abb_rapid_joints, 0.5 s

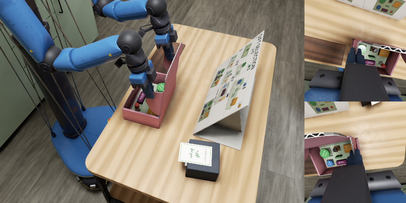R joints -10 10 107 -2 -102 7, 533 -146 196, 27 1 -96, 3 -100 0, 2. L joints -20 13 103 -6 -102 21, 534 78 196, 27 2 -96, 6 -100 0, 6. Torso joints 845. Base. Camera 776 -691 880, -25 58 -77, 93 37 -2
T_ROB_R: MoveAbsJ [-9.9,10.0,107.3,-2.2,-101.9,7.5], vmax, fine, tool0;
T_ROB_R: g_MoveTo 2.0;
T_ROB_L: MoveAbsJ [-19.9,13.0,103.3,-6.3,-101.9,21.2], vmax, fine, tool0;
T_ROB_L: g_MoveTo 6.2;
Set_torso [845.0];
Set_base [0.0,0.0,0.0];

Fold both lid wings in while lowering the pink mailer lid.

T_ROB_R: MoveAbsJ [-11.4,0.7,114.7,-4.3,-90.4,9.0], vmax, fine, tool0;
T_ROB_R: g_MoveTo 4.5;
T_ROB_L: MoveAbsJ [-22.2,6.5,109.2,-9.5,-95.1,23.0], vmax, fine, tool0;
T_ROB_L: g_MoveTo 4.2;
Set_base [-0.1,-0.1,0.0];
